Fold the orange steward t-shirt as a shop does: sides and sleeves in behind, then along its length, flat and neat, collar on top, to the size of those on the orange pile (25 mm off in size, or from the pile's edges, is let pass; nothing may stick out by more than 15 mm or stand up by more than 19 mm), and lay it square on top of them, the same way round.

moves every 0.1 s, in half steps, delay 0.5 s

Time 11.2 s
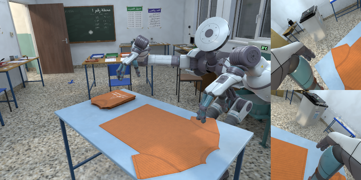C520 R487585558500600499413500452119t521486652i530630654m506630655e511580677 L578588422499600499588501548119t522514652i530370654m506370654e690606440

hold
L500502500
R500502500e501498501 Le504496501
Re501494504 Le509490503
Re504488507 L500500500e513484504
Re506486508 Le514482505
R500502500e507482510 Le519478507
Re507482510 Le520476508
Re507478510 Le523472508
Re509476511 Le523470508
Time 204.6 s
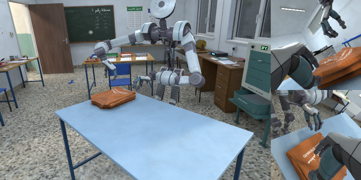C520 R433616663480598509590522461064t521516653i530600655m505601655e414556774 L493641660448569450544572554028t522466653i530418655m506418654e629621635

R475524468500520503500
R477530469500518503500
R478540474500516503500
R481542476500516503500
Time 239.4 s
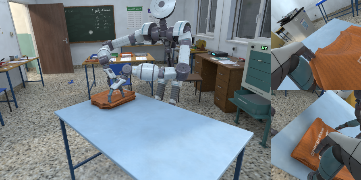C520 R434638675483597517567524430069t521513653i530603655m506603654e416558792 L453643607498600499576502565119t521514652i530371654m506370654e590595613

R482496513 L490500510
R483500512 L492500511
R486506509 L495500509
R489512506 L496500507
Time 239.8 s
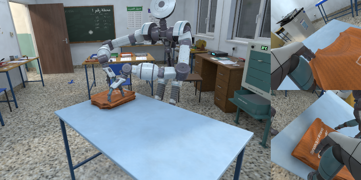C520 R432635677483597517567524430069t521513653i530603655m506603654e416557794 L452642608498600499576502565119t521514652i530371654m506370654e589595613

R492520503 L496502504
R494524503 L497506506
R497524503 L497510503
R499522501 L499512504
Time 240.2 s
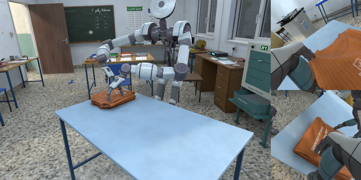C520 R429635679483597517567524430069t521513653i530603655m506603654e417556796 L450641610498600499575502566119t521514652i530371654m506370654e587596614

R499520501e499500496 L497512503e496498499
R500518500 L500512503
R497512500 L500510500
R500508500 L500506500500498500500
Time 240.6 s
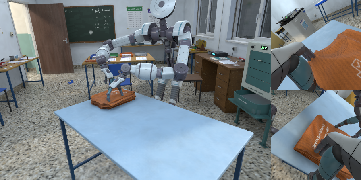C520 R428640680483597518567524430069t521513653i530603655m506603654e417558796 L450643611498600499575502566119t521514652i530371654m506370654e587596615

R500504500
hold
hold
hold
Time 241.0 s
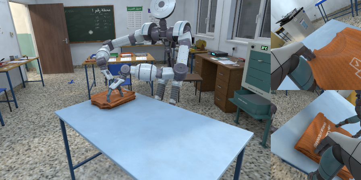C520 R427643680483597517567524430069t521513653i530603655m506603654e417558796 L450645612499600499575502566119t521514652i530371654m506370654e587597615

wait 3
L500502500
hold
L500504500
L500504500
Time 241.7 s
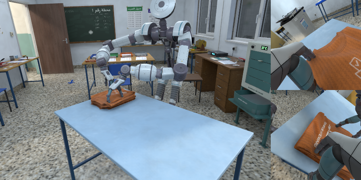C520 R428644680483597517567524430069t521513653i530602655m506603654e417558795 L449645612499600499575502567119t521514652i530371654m506370654e586597615

L500504500
L500504500
hold
L500504500
L500500500
Lt501500500
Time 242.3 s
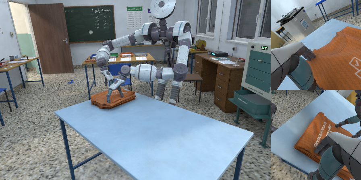C520 R428644680483597517567524430069t521513653i530602655m506603654e417558795 L449646612499600499575502567119t521514652i530371654m506370654e586597615

hold
Lt501500499
hold
Lt500499499
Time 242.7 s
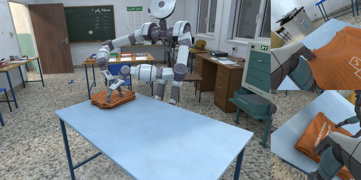C520 R428644680483597517567524430069t521513653i530602655m506603654e417558795 L449646612499600499575502567119t521514652i530371654m506370654e586597615

Lt499500501
Lt499499502
Lt500499501
Lt500501500
Lt500501500
